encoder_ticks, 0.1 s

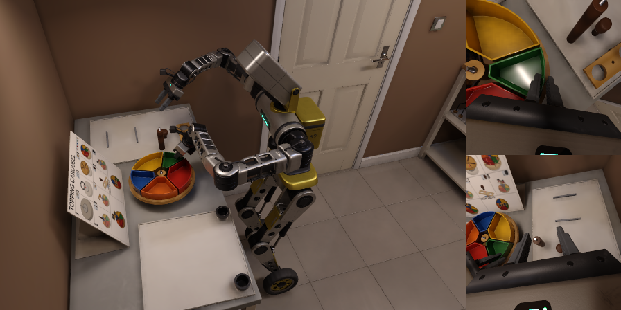R joints 104 71 -87 117 -107 67 41, 513 -282 234, 69 11 -71, 16 -99 0, 52. L joints 89 13 -93 97 -114 64 46, 470 -90 89, 38 -35 -85, -70 -72 -1, 13. Torso joints 416. Base. Camera 579 1116 1188, -21 -71 -68, -97 26 3
3229,2854,1056,3375,833,2811,2514,52,3060,2193,990,3156,751,2780,2571,13,416,0,0,2048

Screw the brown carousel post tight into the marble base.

3225,2829,1057,3326,907,2824,2421,52,3087,2197,1014,3160,786,2804,2559,13,416,0,0,2048
